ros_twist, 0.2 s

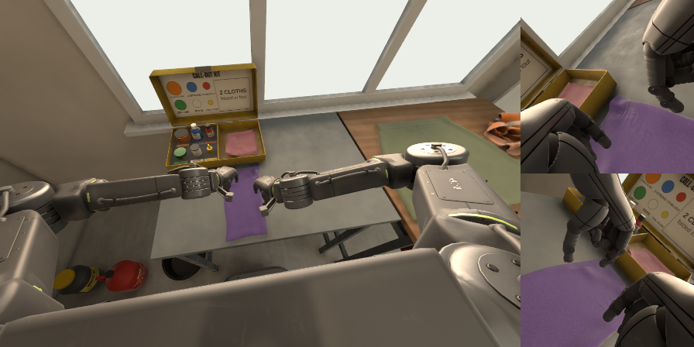R 376 -49 69, -4 13 -99, 92 38 2, 25, tips 13 13 104, 13 66 105, 6 36 63, -8 34 55, -18 33 50. L 430 38 69, -2 -10 -99, -89 46 -3, 25, tips 12 -13 104, 12 -66 105, 6 -36 62, -8 -34 56, -18 -33 50. Base. Head -9 56. Camera 124 -11 596, 55 -8 -83, -15 -99 0

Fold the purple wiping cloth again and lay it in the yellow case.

right_twist: {linear: {x: 0.055, y: -0.009, z: -0.003}, angular: {x: 0.03, y: 0.08, z: -0.64}}
right_gripper: {position: 0.026}
right_thumb: {thumb_x: 0.000, thumb_y: 0.000, thumb_z: 0.000}
right_index: {index_x: 0.000, index_y: 0.000, index_z: 0.000}
right_middle: {middle_x: 0.000, middle_y: 0.000, middle_z: 0.000}
right_ring: {ring_x: 0.000, ring_y: 0.000, ring_z: 0.000}
right_little: {little_x: 0.000, little_y: 0.000, little_z: 0.000}
left_twist: {linear: {x: -0.056, y: 0.061, z: 0.000}, angular: {x: -0.12, y: 0.09, z: 0.62}}
left_gripper: {position: 0.025}
left_thumb: {thumb_x: 0.000, thumb_y: 0.000, thumb_z: 0.000}
left_index: {index_x: 0.000, index_y: 0.000, index_z: 0.000}
left_middle: {middle_x: 0.000, middle_y: 0.000, middle_z: 0.000}
left_ring: {ring_x: 0.000, ring_y: 0.000, ring_z: 0.000}
left_little: {little_x: 0.000, little_y: 0.000, little_z: 0.000}
cmd_vel: {linear: {x: 0.000, y: 0.000}, angular: {z: 0.00}}
head: {pan: 0.00, tilt: 0.00}
